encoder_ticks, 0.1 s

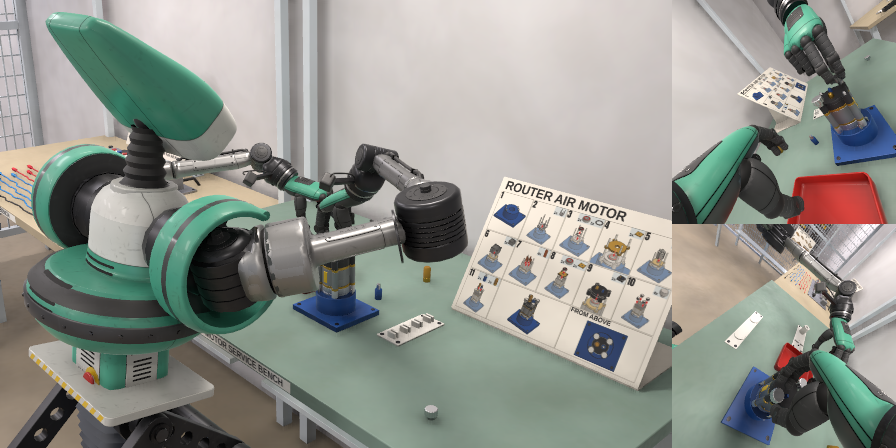R joints 115 42 -99 106 118 -56 -28, 449 -17 162, 0 -2 -100, 7 100 -2, 29, tips 15 25 124, 24 69 125, 6 69 125, -10 40 66, -21 39 59. L joints 77 58 -67 93 116 -50 -47, 567 144 121, 15 -31 -94, -37 87 -34, 68, tips 15 -5 125, 24 -88 125, 6 -88 125, -10 -40 66, -22 -39 60. Torso joints 229. Base. Camera -512 -1039 722, 64 68 -34, 73 -68 1
3353,2527,923,3251,3393,1407,1726,29,15,25,124,24,69,125,6,69,125,-10,40,66,-21,39,59,2925,2703,1288,3107,3371,1479,1515,68,15,-5,125,24,-88,125,6,-88,125,-10,-40,66,-22,-39,60,229,0,0,2048

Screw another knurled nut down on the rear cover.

3284,2443,988,3098,3520,1221,1381,29,15,25,124,24,69,125,6,69,125,-10,40,66,-21,39,59,2926,2703,1289,3107,3373,1478,1515,68,15,-4,125,24,-88,125,6,-88,125,-10,-40,66,-21,-39,60,228,0,0,2048
